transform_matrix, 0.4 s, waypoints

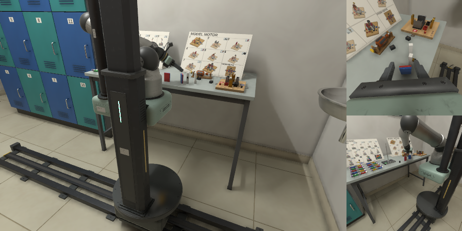R 464 -11 855, 44 -69 -58, -84 -54 0, 54. Base. Camera -733 -447 1141, 83 33 -44, 38 -92 2
matrix: 0.311 -0.844 0.437 0.464 -0.492 -0.537 -0.686 -0.011 0.813 -0.002 -0.582 0.855; gripper: 0.054
base: 0.000 0.000 0.000

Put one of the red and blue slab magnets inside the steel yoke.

matrix: 0.311 -0.848 0.428 0.464 -0.489 -0.529 -0.693 -0.010 0.815 0.007 -0.579 0.844
